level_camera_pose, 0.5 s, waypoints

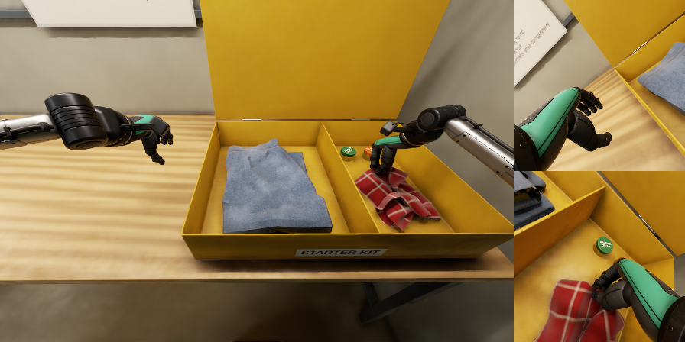R 388 410 443, 2 98 -21, -9 21 97, 0, tips 16 39 124, 23 52 126, 4 52 126, -13 47 122, -27 49 109. L -243 296 396, 0 97 25, 0 25 -97, 50, tips 15 -14 124, 21 -79 125, 4 -79 125, -12 -79 121, -28 -82 110. Base. Head 0 35. Camera 1283, 0 68 73, 100 0 0
R597603361502598479491521597000t500500500i500500500m500500500r500500500l500500500 L439574349500597525500525403050t500500500i500500500m500500500r500500500l500500500 B500500500 E500500

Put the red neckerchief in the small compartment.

R597606366502597475493525596000t502520492i498486494m500493496r500501500 Li500499500 E502496
